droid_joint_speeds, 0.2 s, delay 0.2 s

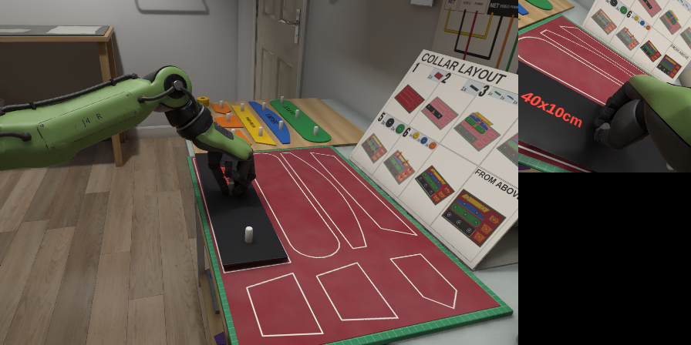R joints 32 25 66 -69 37, 626 -433 39, 2 1 -100, 71 -70 1, 3, tips 16 37 125, 24 54 126, 6 56 126, -10 42 58. Torso joints 712. Base. Camera 134 -845 397, 73 51 -45, 59 -81 3

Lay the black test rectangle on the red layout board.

[-0.06, 0.02, 0.02, 0.08, 0.00, 1.00, 0.000, 0.000, 0.000, 0.000, 0.000, 0.000, 0.000, 0.000, 0.000, 0.000, 0.000, 0.000, 0.000, 0.000, 0.000, 0.00]
